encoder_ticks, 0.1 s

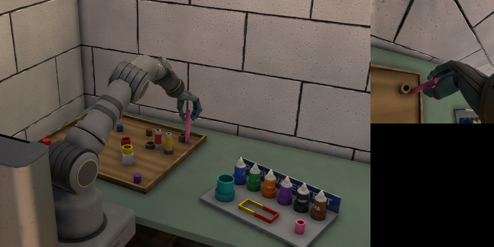R joints 10 54 27 60 -61 55 75, 671 -22 969, 0 0 -100, 74 -67 0, 18, tips 13 26 104, 20 57 105, 6 56 105. Torso joints 577. Base. Camera -744 -634 1692, 82 36 -44, 41 -91 2
2164,2657,2358,2736,1353,2674,2898,18,13,26,104,20,57,105,6,56,105,577,0,0,2048

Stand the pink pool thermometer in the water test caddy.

2164,2658,2357,2737,1352,2671,2901,20,13,24,104,20,57,106,6,55,105,577,0,0,2048
